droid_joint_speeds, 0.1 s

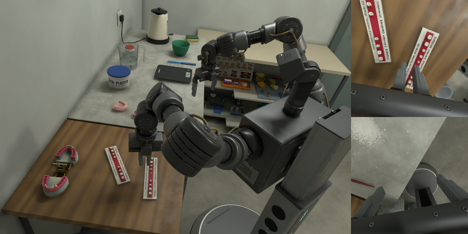R joints 150 -14 -130 90 -28 57 -155, 452 60 121, 0 0 -100, 0 -100 0, 110. L joints 26 132 -15 136 -72 36 101, 236 509 78, 1 1 -100, -44 -90 -1, 14. Torso joints 569. Base. Camera -297 838 774, 61 -51 -61, -58 -81 10

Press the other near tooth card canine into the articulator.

[0.00, 0.00, 0.00, -0.01, 0.00, 0.00, 0.00, 0.00, 0.15, -0.06, -0.08, 0.26, 0.03, -0.10, -0.11, 0.87, 0.000, 0.000, 0.000, 0.00]
